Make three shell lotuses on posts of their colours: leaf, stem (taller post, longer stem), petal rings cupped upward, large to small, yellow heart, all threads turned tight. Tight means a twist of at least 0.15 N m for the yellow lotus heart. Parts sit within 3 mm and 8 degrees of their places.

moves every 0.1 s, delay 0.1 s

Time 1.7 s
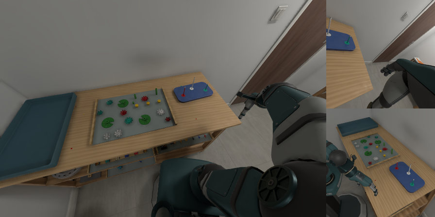C553 R603610332499600501565500576096t515488623i521606624m504606625e534530242

hold
R500503500
R500510500e500509500
R500517500e500518500
R500520500e499523499
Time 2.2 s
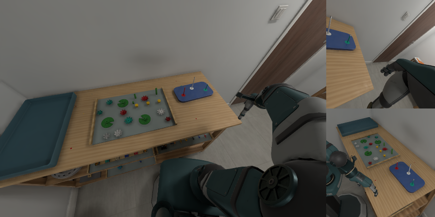C553 R603611332499600500565500576096t515488623i521606624m504606625e534529242

R500516500e499519499
R500510500e500511500
hold
hold
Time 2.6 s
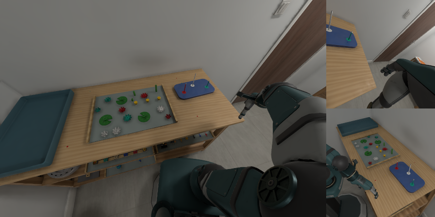C553 R603610332499600501565500576096t515488623i521606624m504606625e534530242

hold
Ri499500500m500496500
Ri497500500m500476497
Ri496500500m501450480
Ri495500500m502446456
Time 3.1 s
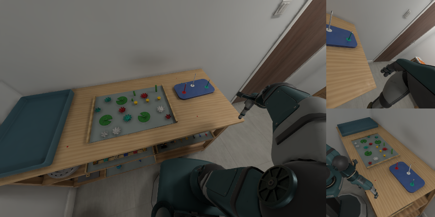C553 R603610332499600501565500576095t515488623i519606624m504590624e534530242

Rm502467457
Rm501488474
hold
Rm500499495
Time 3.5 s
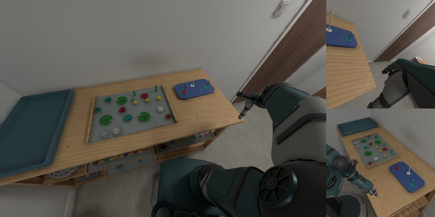C553 R603610332499600501565500576072t515488623i515605624m506544579e534530242

hold
Rm500500497
hold
hold
R501496505500499500500t500509502i500485502
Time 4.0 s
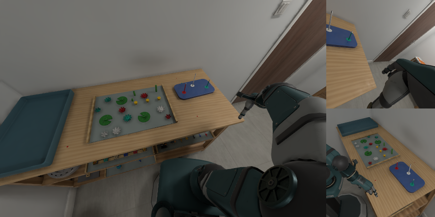C553 R603610332499600501565500576072t515488623i515605624m506544574e534530242

R500492511500498500500t500512502i500483502
R490491517500494500500t500513501i500485501
R477492522500491500500t500510500i500496500
R463496524500487500500t500509500i500497500
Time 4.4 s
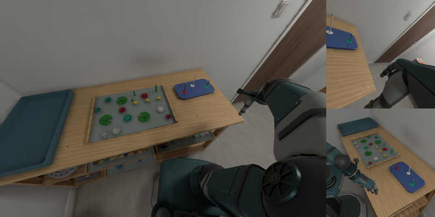C553 R601608336500600500560500580050t515501625i515588626m506544574e536530243

R453499526500485500500t500501500i500497500
R445502525500483500500t500511500i501485499m500500498
R440504524501482501500t500502500i500498500m500499500
R436505521501482501500m500500501
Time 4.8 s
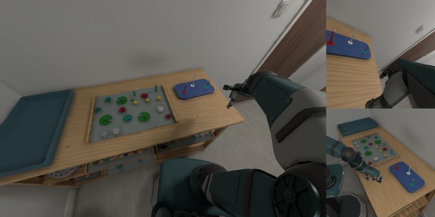C553 R582607346500600500541500591037t515510625i516579625m506544573e539530241

R434504518500481501500t500499499m500500501
R432504513500481501500
R430505508500481501500
R429505503501481501500
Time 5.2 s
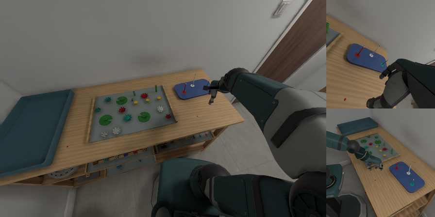C553 R558609352500600499516501599039t515510624i515584626m506544574e543530240

R429504499501481501500
R430504494500481501500
R431504489500481501500
R432505484500481501500
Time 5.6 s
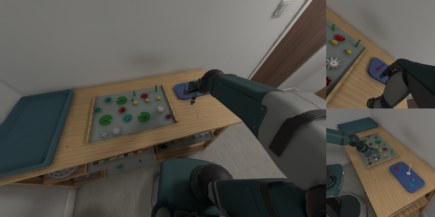C553 R535611352501600500493500600039t515510624i515584626m506544574e546530240

R433505480500481501500
R434505479500481501500
R433505481500481501500
R432506489500482501500
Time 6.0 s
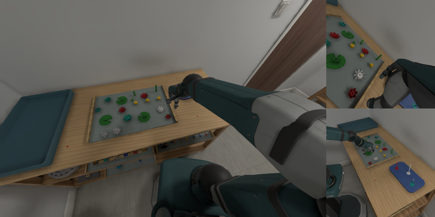C553 R510613346501600500466500594039t515510624i515584626m506544574e549530241

R431506497500484501500
R435507502500487501500
R442508502500489501500
R453509501500492501500
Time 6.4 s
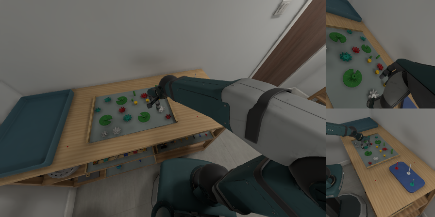C553 R482616345501600500444501583039t515510624i515584626m506544574e544529256

R462509501500494501500
R474510500500496501500
R484509499
R492507499500499501500
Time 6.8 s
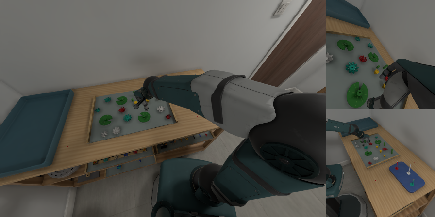C553 R469620346501600500438501578039t515510624i515584626m506544574e538529263

R496504499
R498503499
hold
hold
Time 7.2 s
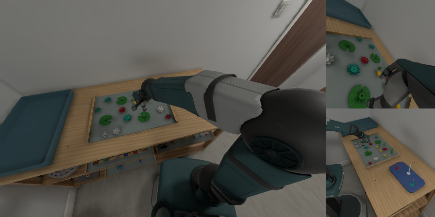C553 R467621346500600500437500578039t515510624i515584626m506544574e538529264

hold
R502505500500502501500t500506500i500496499
R503510501499504502500
R503512501498507504500t500506500i500495500
R503512502498509506500t500504500i500495500
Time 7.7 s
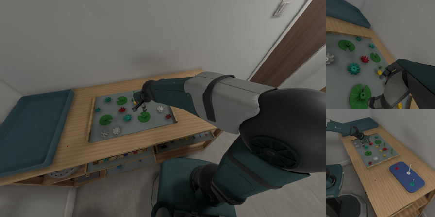C553 R467623346499600499439500580034t515514624i515581625m506544574e537530264

R504512501497512507500t500507500i500492500m500500499
R505513502496513509500t500501500i500498500m501500500
R505514502496515510500t501508499i501491499m500500499
R505514502495515510500t500498500i500502500m500500501
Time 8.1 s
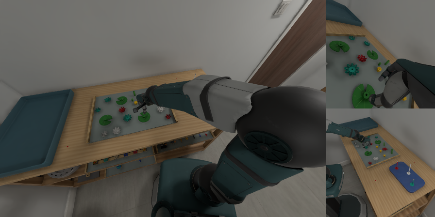C553 R468628346488599496453498588025t515519624i515574625m506544574e537530266

R505513501495515510500
R505512501496513509500
R505511501497511508500
R504511501498508506500
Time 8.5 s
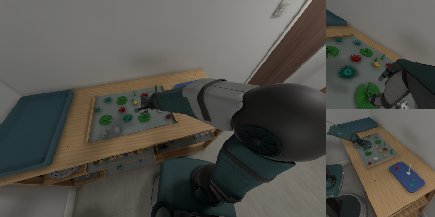C553 R470634346472596493474499597027t515518624i515576625m506544575e536530268

R503510501498506504500
R503508501499504503500
R502506501
R502504501500501501500
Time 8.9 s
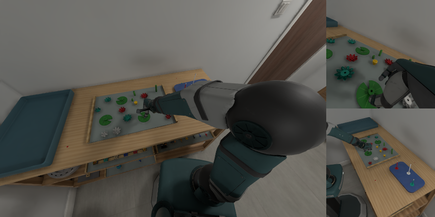C553 R470638347466594494482500598027t515518624i515576625m506544575e535530269

hold
R501501500
hold
hold
hold
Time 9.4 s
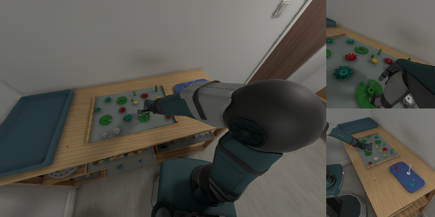C553 R471639347465594494483500598027t515518624i515576625m506544575e534531270

R498507500t500505500i500496500
R496513500500499500500
R495516499i500496500
R495513499500499500500t500504500i500496500
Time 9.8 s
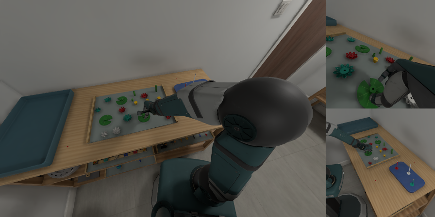C553 R469643347465594494482500598021t515522624i515573625m506544575e532532273

R497510499
R498507500t500507499i500493499m500500499
R499504500t500501500i500498500
Rt501508499i501492499m500500498
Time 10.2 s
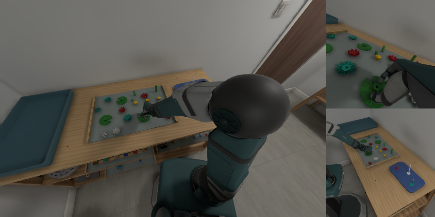C553 R468646347465594493481500598014t515526624i516568625m506544574e530532275

Rt501511498i501490498m500500497
Rt501510498m500500497
Rt499493501i499506501m500500502
Rt499496501i499504501
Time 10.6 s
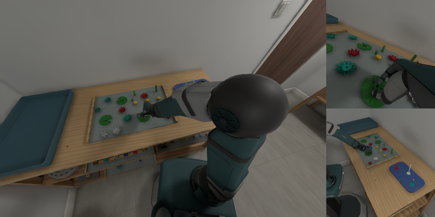C553 R468646347465594493481500598006t516532623i516562624m506544571e530532275

Rt500502500i500499500m500500501
Rt500505499i500495499m500500497
Rt500507499i501494499
Ri501495499m500500497
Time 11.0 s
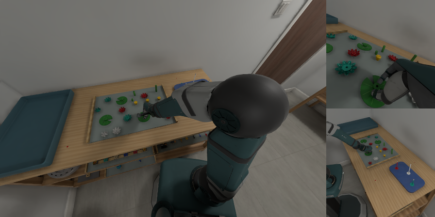C553 R468646347465594493481500598007t516531624i516563624m506543572e530532275

Rt499503500i500498500m500500497
Ri500497499m500500497
Rt500504499i500496499m500500497
R500500500t500505499i500495499m500500497
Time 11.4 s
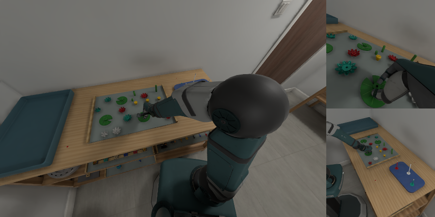C553 R468646347465594493481500598006t516532624i516562625m506544568e530532275

R500498500t500504499i500497500
R500495500i500496499m500501498
R500490500t500505499m500501499
R500486500i501495499
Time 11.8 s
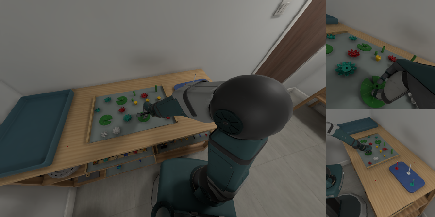C553 R468645347465594493481500598006t516532624i515562625m507544565e531532274

R500485500
R500486500
R500491500
hold
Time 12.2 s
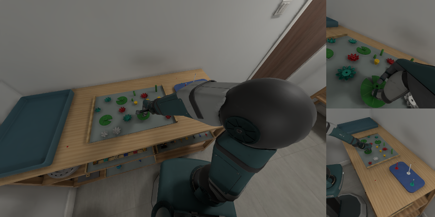C553 R468639347465594493481500598006t515532624i516563625m507545565e534531270

hold
hold
R502492501
R505484504500501500500
R513479510500504500500
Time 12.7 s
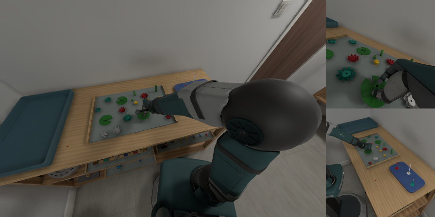C553 R469638347465594493481500598006t515532624i516563625m507545565e534531270

R522478517500507500500
R532479525500509500500
R540481532500512500500
R546485537500514500500t501506498i500494498
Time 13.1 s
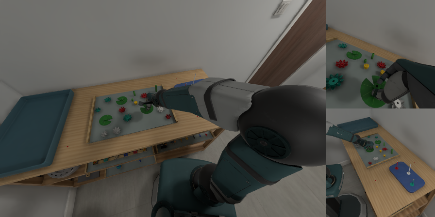C553 R478628355465593497492500600006t515532624i516563625m507545565e539529265

R550487540500514500500t502507498i501492498m500500499
R553488541500514499500t502509498i501491498
R554487542500514499500t502510497i502490497m500500499
R555488542500514499500t501511497i502489497
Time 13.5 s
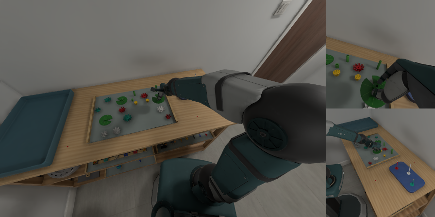C553 R495623369464593503509501600006t516532624i515562625m507545564e540530267

R555488542501513500500t501512497i502488496m500501499
R555488542501513500500
R555488542501512499500
R555489542500512499500
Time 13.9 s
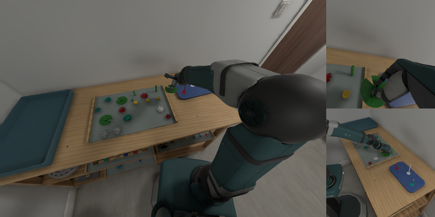C553 R518617388466593510530501595006t516533624i516562625m507545563e542531276

R555489541500511500500
R554488541501511500500
R554488541501510499500
R550491538501508499500
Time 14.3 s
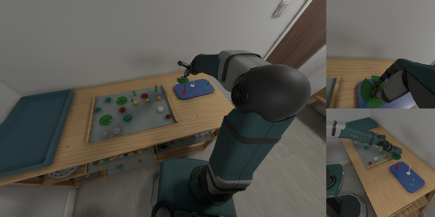C553 R537613402468593515543501590006t516533624i516562625m507545563e545534284

R544494533500507499500
R537497527501506500500
R530500522501505500500
R522504515501503500500
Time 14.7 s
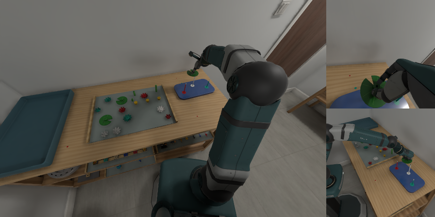C553 R556610417470594518553501585006t516533624i516562625m507545563e550540297

R514506510501502500500t501507498i501493498
R508506505t501504499i500496499
R503504502m500499501
R501502500500500500500
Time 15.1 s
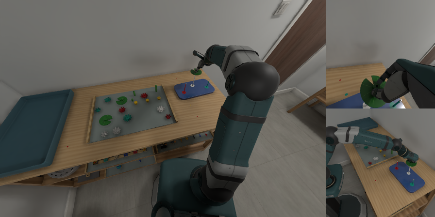C553 R560612421470593519555500584006t516532624i516562625m507545563e551542300

Rm500499502
hold
hold
R500502499
R500504499
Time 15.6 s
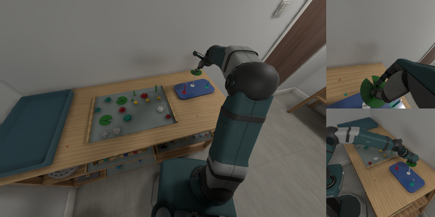C553 R561612421470594519555500584006t516532624i515562625m507544565e551542300

R500505499
R500506499
R500506500
R500506500
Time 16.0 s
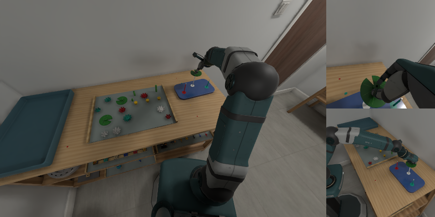C553 R561615421470594519555500584006t516532624i515562625m507544565e551542300

R500506500
R500506500
R500506500
R500505500
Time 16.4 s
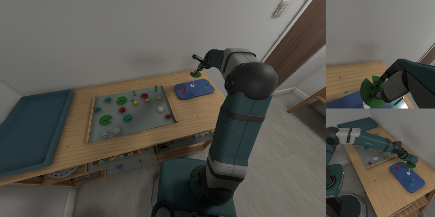C553 R561617421470594519555500584006t516532624i515562625m507544565e551542301

R500504500
hold
hold
hold
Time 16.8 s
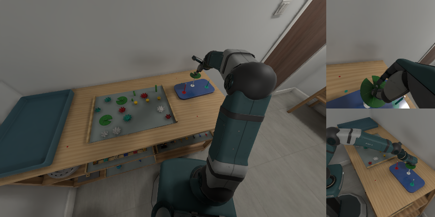C553 R560619421470594519555500584006t516532624i515562625m507544565e551543301

R500508500
R500518500
R500528500
R500532500
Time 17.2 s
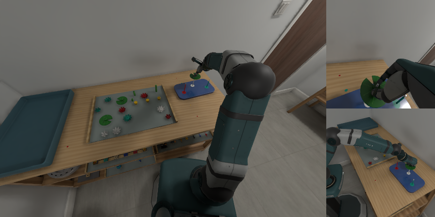C553 R560623421470594519555500584006t516532624i515562625m507544565e552544303

R501533500
R501533500
R500529500
R500525500t500505498
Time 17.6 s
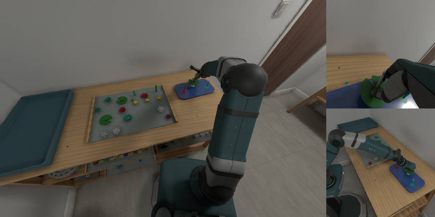C553 R561637421470594519555500584006t516532624i515562625m507544565e552548308

R500517500
R501510500
hold
hold
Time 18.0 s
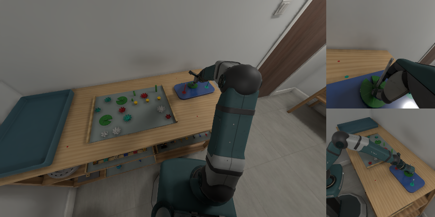C553 R560643421470594519555500584006t516532624i515562625m507544565e553549310

R500501500t500504499i501496499
Rt500501500i500499500
Rt500499500i500501500
R500500500t500497500i500503500
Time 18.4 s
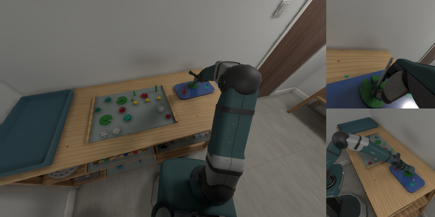C553 R561643421470593520555500584007t516532624i516562625m507544565e553549310

Rt500495500i500505500
Rt500486500i500514500m500499503
Rt499484500i499515500m500499505
Rt499485500i499513500m500500506
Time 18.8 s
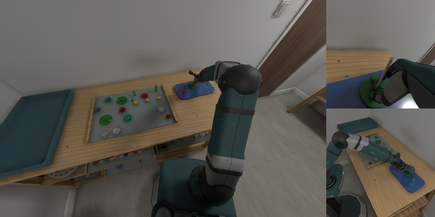C553 R560643421470594519555500584020t516523624i516572625m507543567e553549310

Rt500494500i500508499m500500506
Rt500498500
Rt500505500i500499500
Rt500511499i500492500m499500500
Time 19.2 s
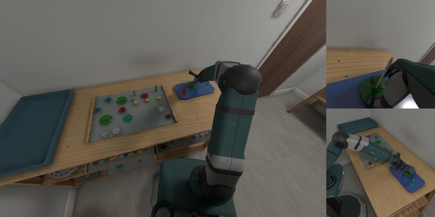C553 R560643421470594519555500584034t515513624i515582625m507543573e553549310

Rt501515499i501487500m500500497
Rt501514498i501487499
Rt500495501i500502501m500500502
Ri499506501
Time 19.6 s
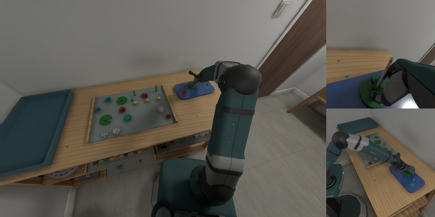C553 R560643421470594519555500584014t516527623i516570625m507543572e553549310

R500499500
R500492500t499495500
R500483500
R500472500t500499500
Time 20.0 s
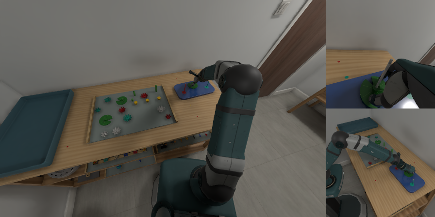C553 R560640421470593519555500584027t515517624i515576626m506543574e552548309

R500463500
R500452500
R499446499
R493440498500499500500
